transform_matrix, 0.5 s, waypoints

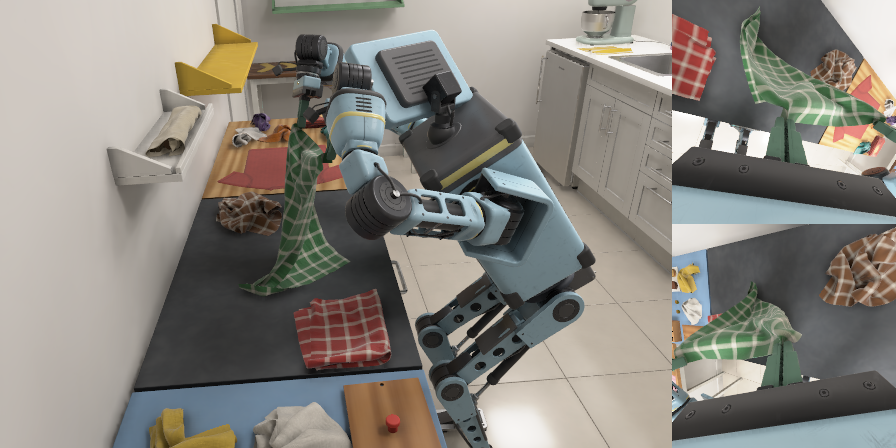R 498 -176 1148, 20 38 -90, 28 -91 -32, 2. L 429 70 1145, 23 -37 -90, 22 -88 42, 2. Base. Camera 478 1302 1600, -4 -88 -46, -100 6 -4
right matrix: 0.940 0.275 0.204 0.498 0.183 -0.907 0.380 -0.176 0.290 -0.320 -0.902 1.148; gripper: 0.002
left matrix: 0.949 0.215 0.232 0.429 0.290 -0.883 -0.368 0.070 0.125 0.417 -0.900 1.145; gripper: 0.002
base: 0.000 0.000 0.000

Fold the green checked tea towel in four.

right matrix: 0.964 0.156 0.216 0.459 0.048 -0.898 0.437 -0.149 0.262 -0.411 -0.873 1.236; gripper: 0.000
left matrix: 0.965 0.111 0.238 0.429 0.209 -0.875 -0.437 0.108 0.160 0.471 -0.867 1.234; gripper: 0.000
